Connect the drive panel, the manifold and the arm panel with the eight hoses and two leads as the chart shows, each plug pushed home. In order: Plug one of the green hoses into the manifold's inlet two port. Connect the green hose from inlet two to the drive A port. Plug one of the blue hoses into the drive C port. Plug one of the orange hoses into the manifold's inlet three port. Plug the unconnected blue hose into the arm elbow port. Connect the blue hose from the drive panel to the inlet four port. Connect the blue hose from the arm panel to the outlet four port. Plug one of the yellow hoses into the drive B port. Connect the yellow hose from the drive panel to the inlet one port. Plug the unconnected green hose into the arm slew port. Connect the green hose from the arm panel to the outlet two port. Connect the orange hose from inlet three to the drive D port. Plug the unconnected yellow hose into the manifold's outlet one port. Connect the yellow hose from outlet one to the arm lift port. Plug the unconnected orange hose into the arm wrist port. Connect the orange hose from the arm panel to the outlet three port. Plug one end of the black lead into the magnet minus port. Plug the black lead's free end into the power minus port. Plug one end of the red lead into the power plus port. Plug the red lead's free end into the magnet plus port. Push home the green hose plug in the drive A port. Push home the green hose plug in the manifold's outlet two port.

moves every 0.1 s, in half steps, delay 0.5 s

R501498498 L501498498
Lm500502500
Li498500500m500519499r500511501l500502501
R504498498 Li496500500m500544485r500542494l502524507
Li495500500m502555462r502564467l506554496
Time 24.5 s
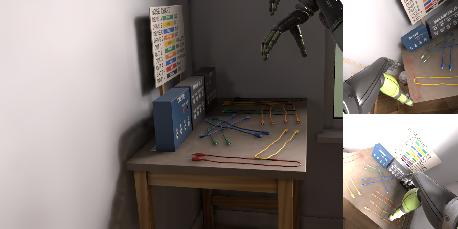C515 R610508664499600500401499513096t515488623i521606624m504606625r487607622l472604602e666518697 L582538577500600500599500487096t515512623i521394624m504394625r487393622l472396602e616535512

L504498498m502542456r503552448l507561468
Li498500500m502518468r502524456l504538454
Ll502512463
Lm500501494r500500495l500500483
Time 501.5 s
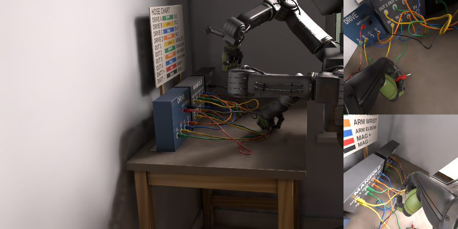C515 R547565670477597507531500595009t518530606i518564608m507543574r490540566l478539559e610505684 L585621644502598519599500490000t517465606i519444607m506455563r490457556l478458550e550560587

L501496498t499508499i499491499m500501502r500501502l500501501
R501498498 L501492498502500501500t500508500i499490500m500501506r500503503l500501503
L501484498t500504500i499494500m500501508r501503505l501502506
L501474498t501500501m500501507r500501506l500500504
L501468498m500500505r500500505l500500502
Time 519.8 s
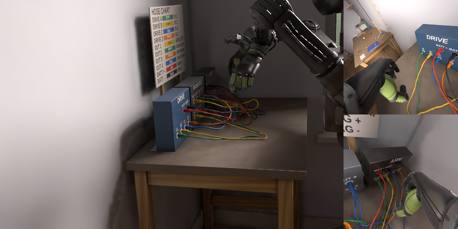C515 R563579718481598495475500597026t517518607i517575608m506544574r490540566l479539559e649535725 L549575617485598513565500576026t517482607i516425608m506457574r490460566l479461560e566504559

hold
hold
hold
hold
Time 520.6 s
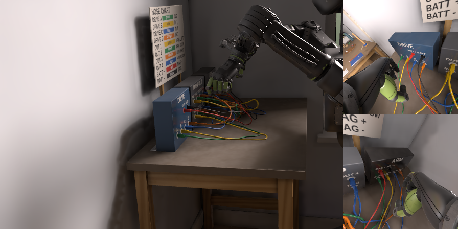C515 R564579718482598495471500596026t517518607i517575608m506544574r490540566l479539559e650536726 L535580632489598515580500560026t517482607i516425608m506457574r490460566l479461560e560513567

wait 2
L491500483500492500500t501488500i501511500
L481506465501482498500t500496499i501504499m500500499l500500499
L465512442505470496500t500497500i500503500m500499500l500499500
L450518424505458496500t500496500i500503500m500500501l500499500
L443522415505452496500t500499499i501507498m500500499r500500499l500500499
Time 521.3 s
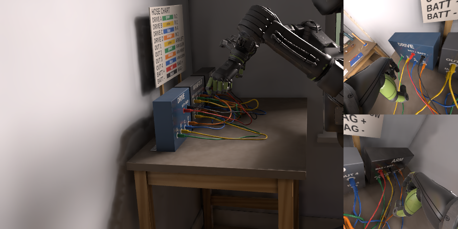C515 R564579718482598495471500596026t517518607i517575608m506544574r490540566l479539559e650536726 L535580632489598515580500560026t517482607i516425608m506457574r490460566l479461560e560513566

L446528419505454496500t500499500i500504500m500501500r500500501l500501500
L456538432504460498500t500498500i500503501m499500500
L468550448503470499500m500500501r500500501e482524483
L476556462503478499500t501496500e484524491
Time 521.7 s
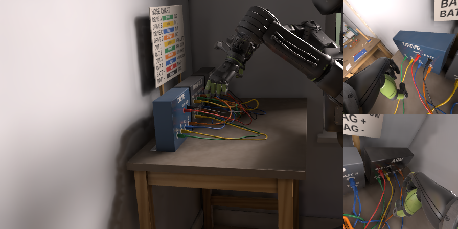C515 R564579718482598495471500596026t517518607i517575608m506544574r490540566l479539559e650536726 L531581626488598515571498570018t517476606i517430607m506457574r490460566l479461559e558514562

L484556472501484498500t501495498i501506497m500500499r500500498l500499499
L489544479501490498500t500499500i500500499m500499500r500500499l500499500
L494528487502494501500i500499500
L498512492m500500501r500500501
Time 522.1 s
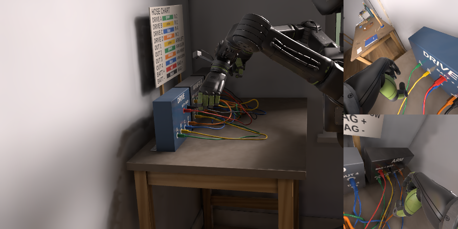C515 R563579718482598495471500596026t517518607i517575608m506544574r490540566l479539559e650536726 L519588609486598515544493590013t517474606i518435607m506457574r490460566l479461559e553519554

hold
hold
Ll501501500
hold
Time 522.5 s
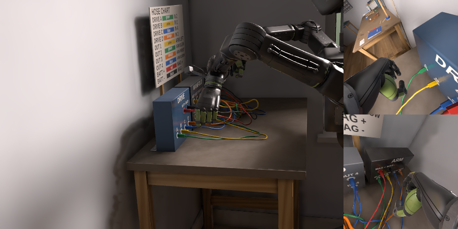C515 R563579718482598495471500596026t517518607i517575608m506544574r490540566l479539559e650536726 L515600603485598514532492594006t518469605i518439606m506457573r490460565l478461559e549525552

hold
L485500503503498499500
L468504507506498497500
L451510513509498496500
L440512516512496495500
L447516515511496497500
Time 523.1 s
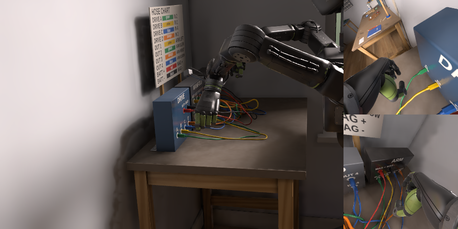C515 R564579718482598495471500596026t517518607i517575608m506544574r490540566l479539559e650536726 L514601602484598514531491595009t517470606i518436608m506457574r490460566l479461559e549525552

L461520512507498500500
L479522508
L494522506502500501500
L501516503
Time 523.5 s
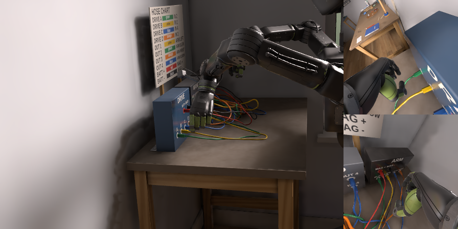C515 R564579718482598495471500596026t517518607i517575608m506544574r490540566l479539559e650536726 L508603604486597518530487595009t517470606i518436608m506457574r490460566l479461559e547529553

L502510501
L501504498
hold
hold
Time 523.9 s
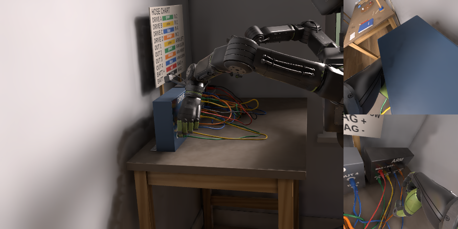C515 R563579718482598495471500596026t517518607i517575608m506544574r490540566l479539559e650536726 L499607607488597523528482594009t517470606i518436608m506457574r490460566l479461559e545535556

hold
hold
L502498497502500501500
hold
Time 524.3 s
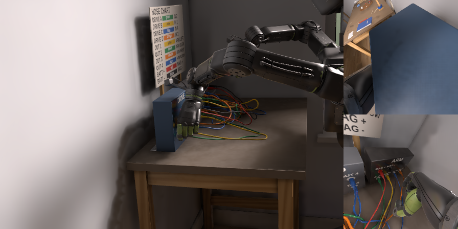C515 R564579718482598495471500596026t517518607i517575608m506544574r490540566l479539559e650536726 L499610608487596523528481594009t517470606i518436608m506457574r490460566l479461559e545536557

hold
hold
Lt500495500i500505500
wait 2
Li501505500
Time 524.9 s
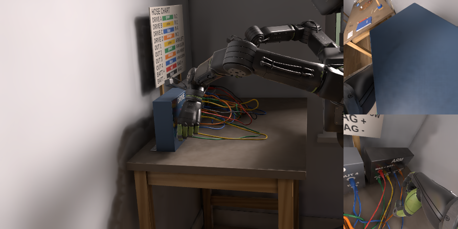C515 R564579718482598495471500596026t517518607i517575608m506544574r490540566l479539559e650536726 L499610608487596524528481594009t517470606i518436608m506457574r490460566l479461559e545536556

Lt500503500i500501500
Lt501497497i501505497m500500499r500499499l500499499
Lt502490494i502510493m500500497r500500497l500500498
Lt502486492i503513491l501500497
Lt501488494i502512493m500500497r500500497l501500497
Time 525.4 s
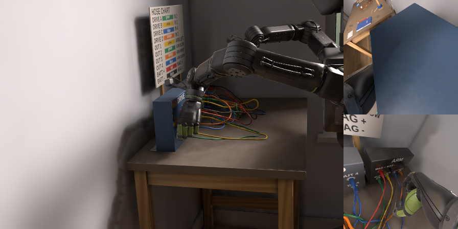C515 R564579718482598495471500596026t517518607i517575608m506544574r490540566l479539559e650536726 L499610608487596524528481594003t517466607i518440608m506457574r490460566l479461559e545536556

Lt502487494i503514493m500500497r500500497
Lt501488494m500500497r500500497l500500498
Lm500500497r500500497l500500498
Lm500500497r500500497l500500498
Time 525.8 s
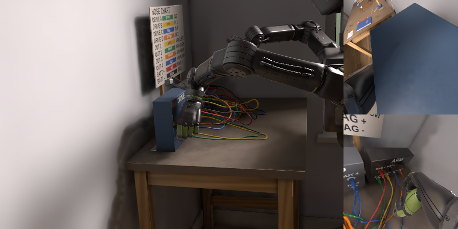C515 R563579718482598495471500596026t517518607i517575608m506544574r490540566l479539559e650536726 L499610608487596524528481594001t518466605i519443607m506457573r490460565l479461558e545536556

hold
Lm500500497r500499498l500499498
L502496497499502497500
L501496494
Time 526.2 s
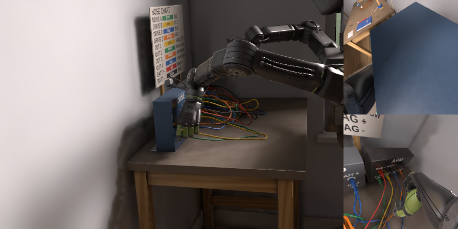C515 R563579718482598495471500596026t517518607i517575608m506544574r490540566l479539559e650536726 L499610608487596524527481594000t518464605i519443607m506457569r490460561l479461555e545536556

L500496496499502497500m500499498r499499499l500499499
L499498497
L497498498
Li503513491m500499499r500499499l500499499
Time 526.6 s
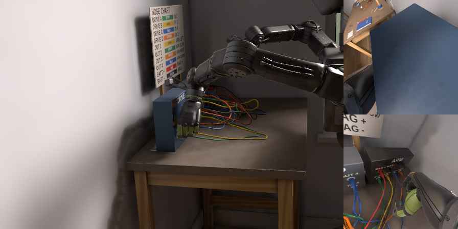C515 R564579718482598495471500596026t517518607i517575608m506544574r490540566l479539559e650536726 L499610608487596524528481594000t517464605i518443607m506457566r491460559l479460553e545536556

L497498498
hold
hold
L497498498
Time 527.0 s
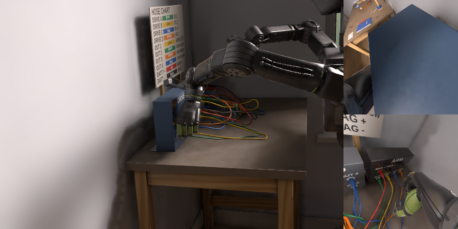C515 R564579718482598495471500596026t517518607i517575608m506544574r490540566l479539559e650536726 L499610607489597523528481594000t517465605i519443608m506456563r490459557l478459552e545536556

L494498499
hold
L492496498
L491496499
hold
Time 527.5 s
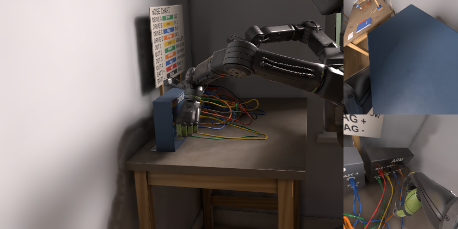C515 R564579718482598495471500596026t517518607i517575608m506544574r490540566l479539559e650536726 L498610607489597523529481594001t517465605i519443607m506455562r490458556l478458551e545536556

L493498500
Lt505487494r500499499
hold
hold
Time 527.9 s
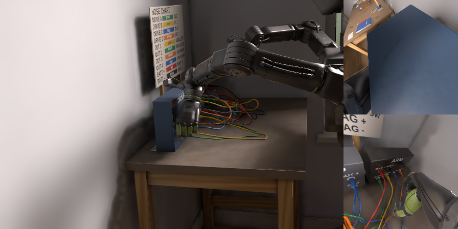C515 R564579718482598495471500596026t517518607i517575608m506544574r490540566l479539559e650536726 L498610607489597523529481594000t516465605i519443607m506455562r490458556l478458551e545537556

L499496497
L506496494
hold
hold
